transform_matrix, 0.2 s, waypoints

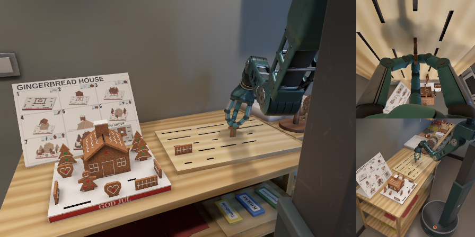R 574 29 78, -11 32 -94, -97 19 17, 4, tips 0 -11 152, 9 5 151, -7 4 151. Base. Camera -325 243 448, 93 0 -36, -1 -100 -2
matrix: -0.234 -0.966 -0.106 0.574 -0.929 0.190 0.319 0.029 -0.288 0.173 -0.942 0.078; gripper: 0.004; thumb: 0.000 -0.011 0.152; index: 0.009 0.005 0.151; middle: -0.007 0.004 0.151
base: 0.000 0.000 0.000

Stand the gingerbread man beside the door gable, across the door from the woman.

matrix: -0.231 -0.967 -0.108 0.570 -0.930 0.187 0.315 0.035 -0.285 0.173 -0.943 0.101; gripper: 0.000; thumb: 0.000 -0.002 0.147; index: -0.003 -0.002 0.144; middle: 0.004 -0.003 0.144
